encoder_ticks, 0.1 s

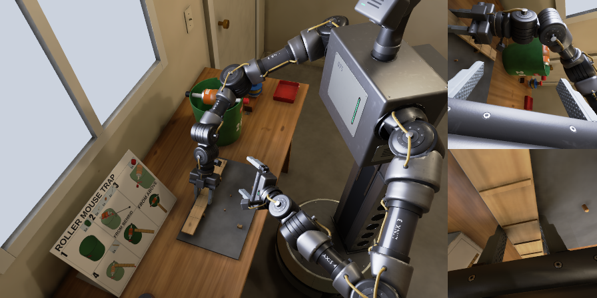R joints 68 8 -98 59 -45 -8 76, 622 -10 36, 21 36 -91, -86 51 0, 47. L joints 54 55 -79 127 -13 -9 -54, 458 84 275, 34 -89 -31, -33 -43 84, 110. Torso joints 838. Base. Camera 571 702 1158, -5 -65 -76, -98 16 -7
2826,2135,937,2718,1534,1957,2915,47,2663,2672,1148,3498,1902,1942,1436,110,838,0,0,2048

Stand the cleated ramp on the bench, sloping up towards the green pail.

2841,2147,950,2752,1512,1946,2933,37,2662,2672,1148,3499,1902,1942,1436,110,838,0,0,2048
